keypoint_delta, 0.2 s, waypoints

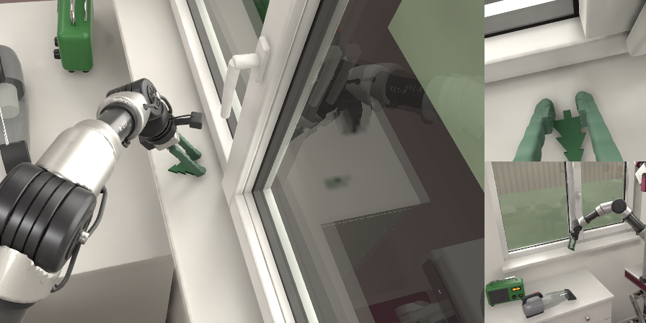R 59 955 619, 48 86 14, 28 0 -96, 24. Camera 1174, 14 83 55, 99 -16 0

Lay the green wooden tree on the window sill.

R499486499498499504501499496
